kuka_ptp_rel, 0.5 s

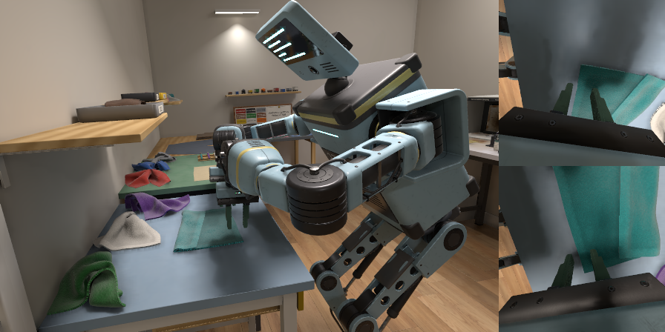R joints 106 36 -76 112 -101 86 -17, 483 -94 802, 5 22 -98, 100 0 5, 32. L joints 111 29 -81 110 79 -89 -11, 475 72 801, 5 -11 -99, 100 0 5, 34. Torso joints 309. Base. Camera 570 818 1162, -18 -95 -25, -98 19 -5

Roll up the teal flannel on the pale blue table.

R: PTP_REL {A1 -2.13, A2 0.64, A3 -1.27, A4 0.42, A5 -3.48, A6 -2.20, A7 -0.24}
L: PTP_REL {A1 -2.09, A2 0.04, A3 -1.61, A4 0.58, A5 -4.02, A6 2.01, A7 0.60}
